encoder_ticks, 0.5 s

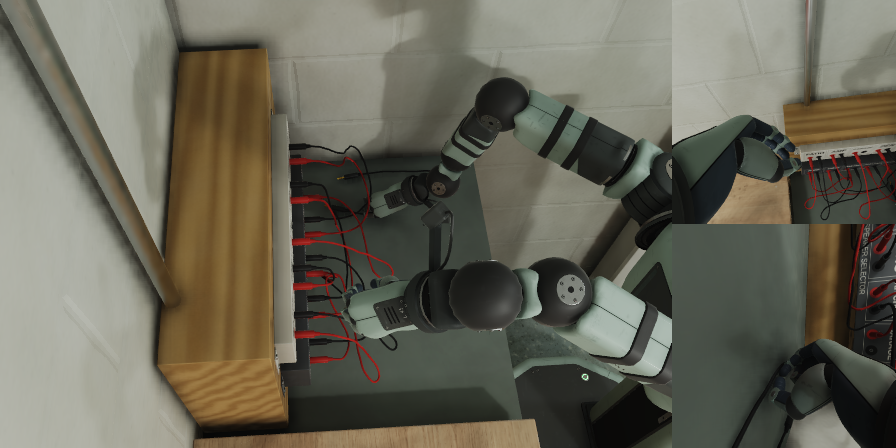R joints 107 32 -15 96 -30 38 -77, 513 -441 1, 29 -48 -83, 90 44 6, 0, tips 14 31 90, 15 47 91, 5 36 63, -8 34 56. L joints 153 -1 34 49 31 -63 29, 585 26 587, 4 -61 -79, -92 -33 20, 9, tips 13 -29 105, 18 -50 105, 3 -50 105, -10 -51 102. Torso joints 751. Base. Camera 639 380 1363, -2 -50 -87, -100 6 -1
3263,2409,1876,3141,1703,2482,1169,0,14,31,90,15,47,91,5,36,63,-8,34,56,3794,2036,2430,2603,2396,1337,2373,9,13,-29,105,18,-50,105,3,-50,105,-10,-51,102,751,0,0,2048

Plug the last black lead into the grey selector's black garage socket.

3291,2406,1843,3105,1668,2408,1155,10,15,24,91,14,56,92,5,37,62,-9,34,56,3795,2037,2430,2603,2396,1336,2373,9,13,-28,105,18,-51,106,4,-50,105,-10,-51,102,751,0,0,2048
